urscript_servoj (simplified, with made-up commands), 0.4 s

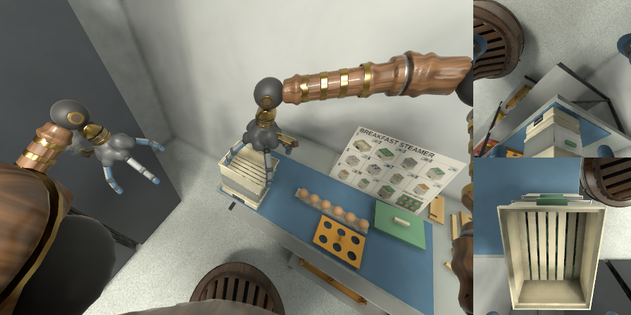R joints 22 104 -103 115 97 -73 -25, 548 32 1129, 0 0 -100, -42 91 0, 195, tips 0 -122 172, 123 0 171, 0 123 171, -123 0 171. L joints -74 -61 97 130 83 -103 -93, 419 478 1094, 9 -26 -96, 44 88 -20, 195, tips 0 110 179, 110 0 179, 0 -110 179, -110 0 179. Torso joints 453. Base. Camera 109 22 1690, 59 13 -79, 22 -98 0
right: servoj([0.3880, 1.8114, -1.7919, 2.0003, 1.6988, -1.2696, -0.4390])
right: rq_move(0)
right: set_thumb([0.000, -0.122, 0.172])
right: set_index([0.123, 0.000, 0.171])
right: set_middle([0.000, 0.123, 0.171])
right: set_ring([-0.123, 0.000, 0.171])
left: servoj([-1.2945, -1.0581, 1.6993, 2.2670, 1.4572, -1.8054, -1.6293])
left: rq_move(0)
left: set_thumb([0.000, 0.110, 0.179])
left: set_index([0.110, 0.000, 0.179])
left: set_middle([0.000, -0.110, 0.179])
left: set_ring([-0.110, 0.000, 0.179])
set_torso([0.453])
set_base([0.000, 0.000, 0.0000])

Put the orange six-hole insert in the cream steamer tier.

right: servoj([0.6465, 1.8491, -1.7730, 2.2264, 1.6777, -1.2446, -0.4721])
right: rq_move(4)
right: set_thumb([0.000, -0.107, 0.179])
right: set_index([0.103, 0.000, 0.179])
right: set_middle([0.000, 0.102, 0.179])
right: set_ring([-0.103, 0.000, 0.179])
left: servoj([-1.2942, -1.0573, 1.6970, 2.2641, 1.4541, -1.8046, -1.6327])
set_torso([0.455])
set_base([0.000, 0.000, 0.0002])
